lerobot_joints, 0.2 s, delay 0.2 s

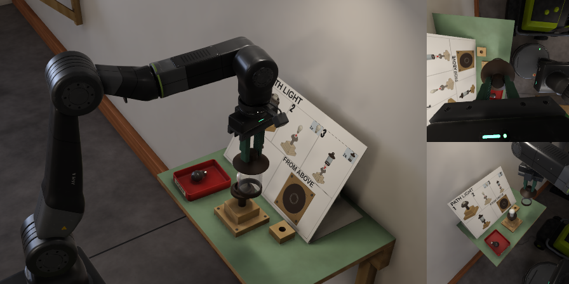R joints 14 23 61 0 97 -110, 512 -182 304, 0 0 -100, -99 -10 0, 29. Torso joints 401. Camera -167 -991 1167, 45 64 -62, 82 -58 0
{"j1.pos": 14.1, "j2.pos": 22.5, "j3.pos": 61.1, "j4.pos": -0.3, "j5.pos": 96.5, "j6.pos": -110.0, "grip.pos": 26, "t1.pos": 400.5}

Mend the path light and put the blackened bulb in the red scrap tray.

{"j1.pos": 6.3, "j2.pos": 24.3, "j3.pos": 59.3, "j4.pos": 0.0, "j5.pos": 96.3, "j6.pos": -150.8, "grip.pos": 18, "t1.pos": 400.5}
